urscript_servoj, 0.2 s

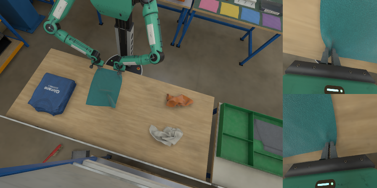R joints 52 28 -112 98 45 -61 89, 374 -100 824, 0 0 -100, 0 -100 0, 4. L joints 51 29 -114 99 43 -61 97, 358 113 816, 1 1 -100, 9 -100 0, 10. Torso joints 891. Base. Camera 1047 439 2123, -38 -4 -93, -28 96 8
servoj([0.9059, 0.4841, -1.9472, 1.7122, 0.7849, -1.0725, 1.5559]) # right
rq_move(246) # right
servoj([0.8969, 0.5032, -1.9838, 1.7327, 0.7426, -1.0604, 1.6901]) # left
rq_move(231) # left
set_torso([0.891])
set_base([0.000, 0.000, 0.0000])

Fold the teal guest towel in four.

servoj([0.9066, 0.4842, -1.9474, 1.7125, 0.7861, -1.0734, 1.5549]) # right
rq_move(243) # right
servoj([0.8913, 0.4925, -1.9819, 1.7228, 0.7423, -1.0610, 1.6917]) # left
rq_move(243) # left
set_base([0.000, 0.000, -0.0001])
